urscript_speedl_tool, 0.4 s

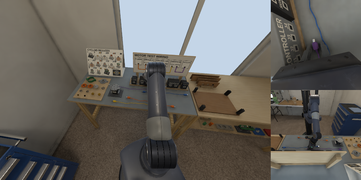R 206 737 680, 46 88 8, -13 15 -98, 33. Base. Camera 762, 0 74 67, 100 0 0

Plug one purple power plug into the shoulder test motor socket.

speedl(in_tool([0.001, 0.001, 0.011, -0.01, 0.00, 0.00]), a=5)
rq_move(178)
set_base([0.000, 0.000, 0.000])
